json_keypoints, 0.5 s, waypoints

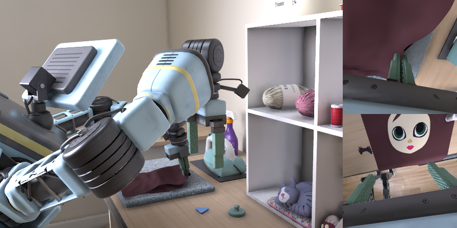R 487 -377 298, 0 0 -100, 0 -100 0, 110. L 665 177 61, 18 2 -98, 98 -3 18, 2. Camera 161 -1067 523, 34 92 -17, 94 -35 -4
{"right": {"points": [486.6, -376.7, 418.2, 486.5, -311.7, 298.2, 486.5, -441.7, 298.3]}, "left": {"points": [643.7, 174.7, 178.8, 676.5, 176.2, 62.8, 654.4, 177.0, 58.8]}}

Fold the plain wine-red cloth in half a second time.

{"right": {"points": [486.9, -376.7, 417.9, 486.7, -311.7, 297.9, 486.8, -441.7, 298.0]}, "left": {"points": [583.1, 178.0, 203.3, 653.8, 177.2, 105.8, 636.7, 177.9, 95.5]}}
